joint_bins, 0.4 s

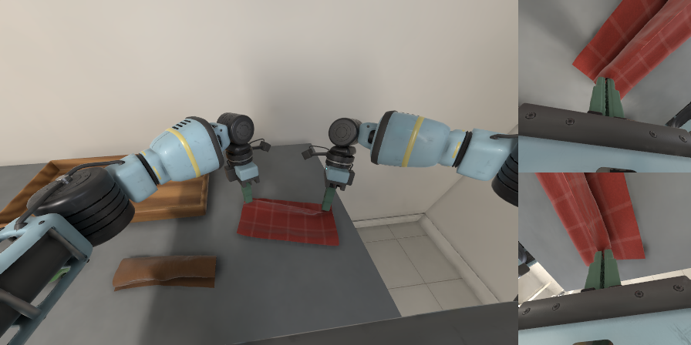R joints 109 42 -102 84 114 -88 -28, 472 -240 52, -40 18 -90, 82 -36 -44, 3. L joints 98 1 -80 56 90 -96 -16, 524 -20 57, -27 -9 -96, -91 -31 28, 2. Torso joints 452. Base. Head -7 45. Camera 167 -10 510, 71 -9 -70, -12 -99 0

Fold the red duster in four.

113 115 132 86 144 117 111 8 122 111 131 80 130 132 112 6 128 128 128 128 128 128
